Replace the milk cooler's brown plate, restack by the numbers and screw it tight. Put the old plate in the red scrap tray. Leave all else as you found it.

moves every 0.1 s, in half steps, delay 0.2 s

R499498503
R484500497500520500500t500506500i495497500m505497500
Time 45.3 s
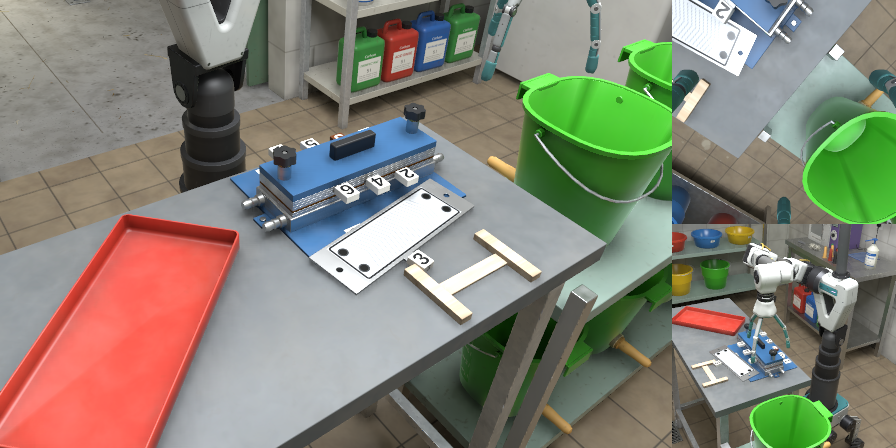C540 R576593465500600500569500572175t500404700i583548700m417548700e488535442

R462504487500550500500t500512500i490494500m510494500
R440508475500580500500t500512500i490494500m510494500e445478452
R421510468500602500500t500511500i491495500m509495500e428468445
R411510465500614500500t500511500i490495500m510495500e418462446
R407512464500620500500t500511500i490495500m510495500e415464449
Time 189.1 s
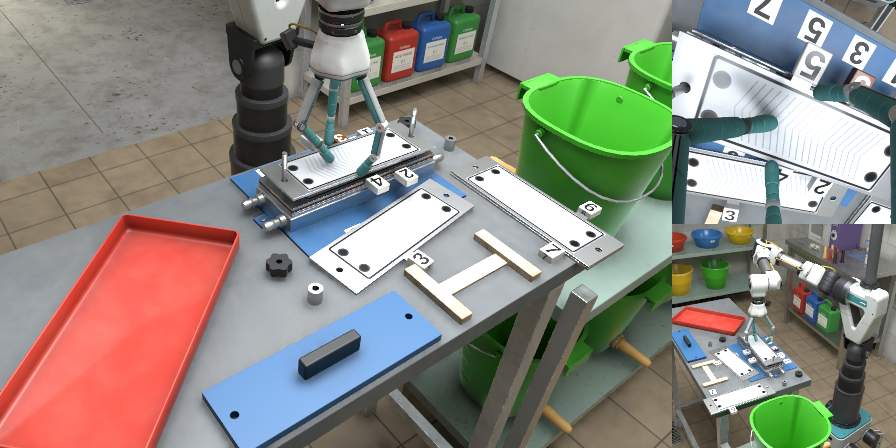C540 R511631449505600502585495552059t500486693i546511699m455511699e416551439

R499494503
R499490503503500497500
R499486503
R501484504
R501484502
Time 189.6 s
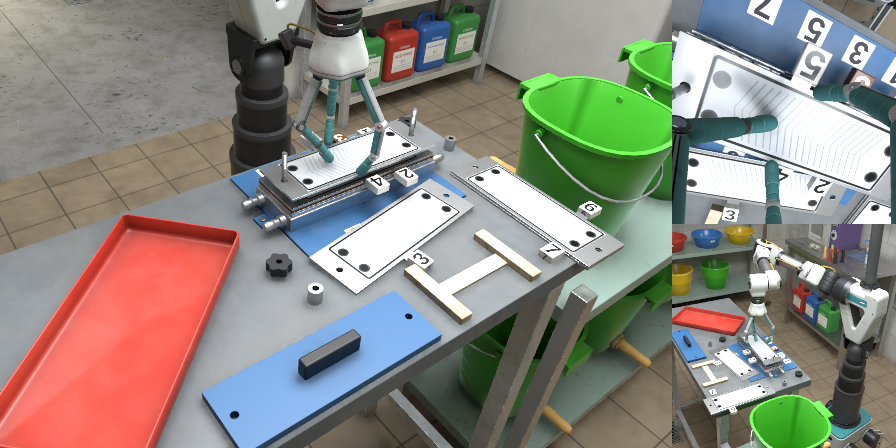C540 R510631449506600503585493552059t500486693i546511699m455511699e415552439

R501486502
hold
hold
hold
hold
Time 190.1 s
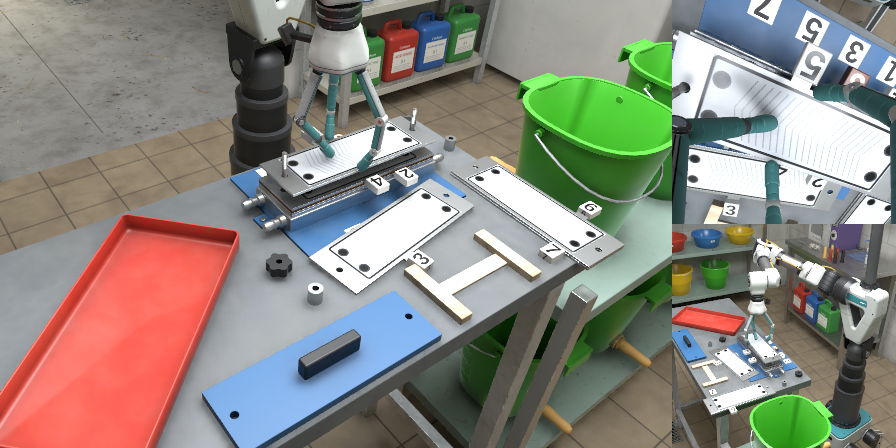C540 R511629448507600504585492552059t500486693i546511699m455511699e415552440

hold
hold
hold
hold
R499494504
R499484504e493492504
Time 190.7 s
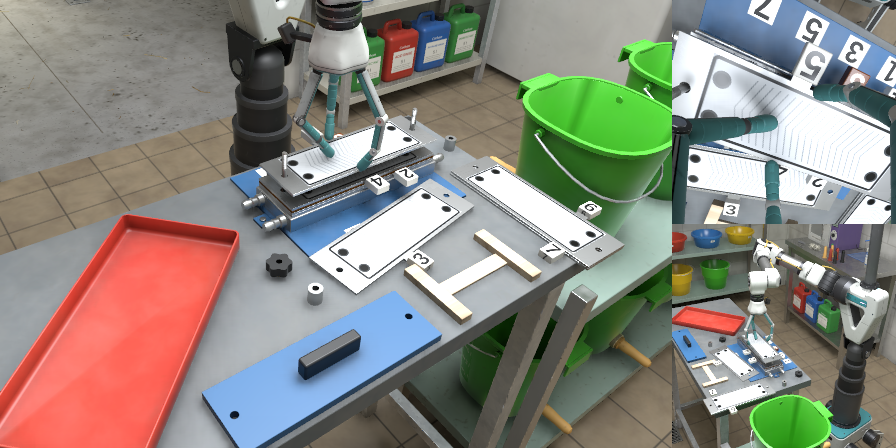C540 R511629448506600504585492552059t500486693i546511699m455511699e415551440

R501472504
R501456504
R501442504
R499434504
R499434503
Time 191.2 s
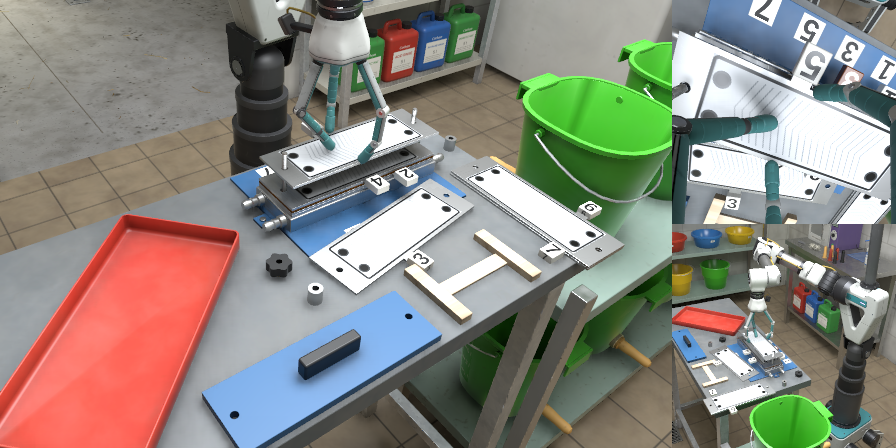C540 R511624449506600504585493552059t500486693i546511699m455511699e415549440

R499452503
hold
R501488504
hold
hold
